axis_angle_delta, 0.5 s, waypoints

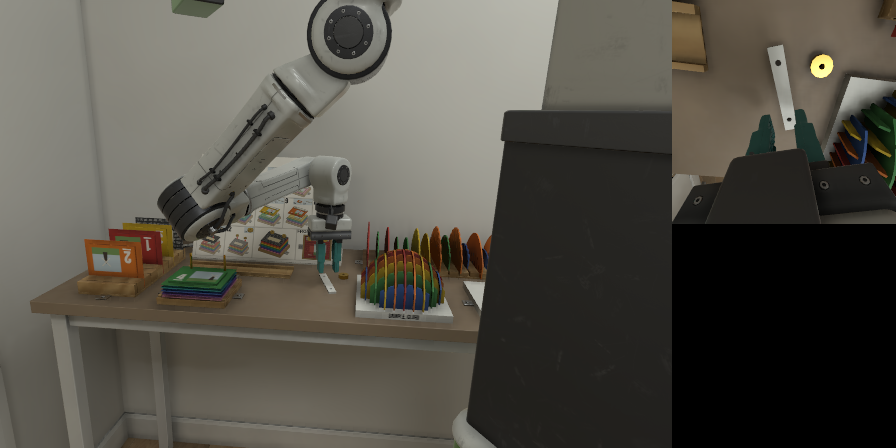R 594 -123 25, 0 0 -100, -27 -96 0, 26. Base. Camera -217 330 372, 84 -49 -25, -49 -87 4

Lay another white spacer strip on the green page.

position: 1.6 -0.8 -1.1; rotation: -0.73 -0.68 0.03 0.4
base: 0.0 0.0 0.0
